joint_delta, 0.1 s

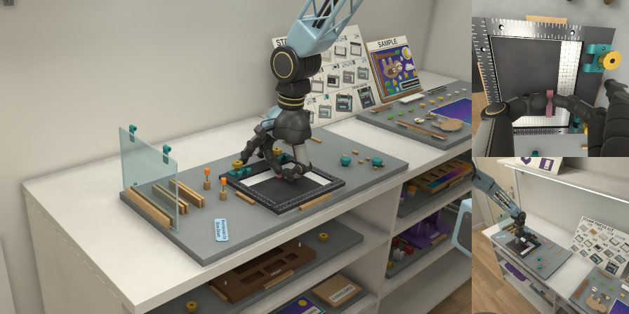R joints -29 39 -5 109 6 28 4, 647 268 893, 6 1 -100, 96 28 6, 5, tips 0 -16 158, 30 106 171, 0 12 160, -30 105 171. Torso joints 539. Base. Camera -283 802 1439, 83 -37 -43, -39 -92 3

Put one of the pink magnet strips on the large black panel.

R500504501500500496500495t500502499i500500500m500496498r500500500 B500500500
